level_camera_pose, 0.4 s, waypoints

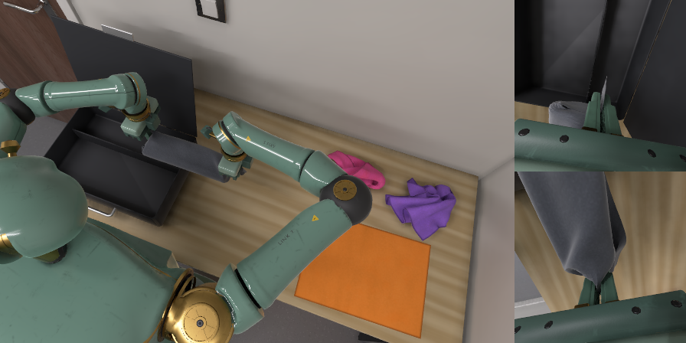R -40 865 395, 1 100 1, 35 -1 93, 5. L -290 865 504, 1 100 0, 36 -1 93, 3. Base. Camera 1838, 2 91 41, 100 -2 0
R490716349501600501535499593005 L428716376501600500536499593003 B500500500

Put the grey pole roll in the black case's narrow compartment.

R490716349500600501536499593000 L428716376501600500536500593000 B500508500
